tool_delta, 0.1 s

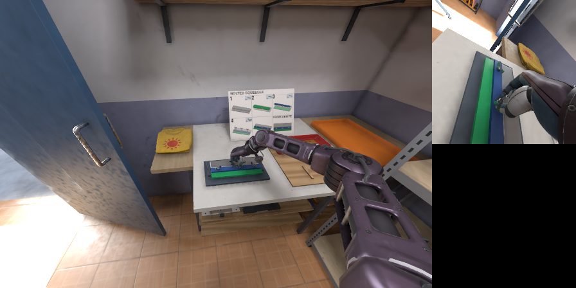R 96 499 467, 1 100 0, -93 1 35, 3, tips 12 28 104, 14 52 105, 5 36 61, -8 34 55, -18 33 49. Base. Camera 552, 0 62 78, 100 0 0

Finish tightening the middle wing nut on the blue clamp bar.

R500499499500501544497t501505499i500494498m500500499r500500499l500500500 B500500500
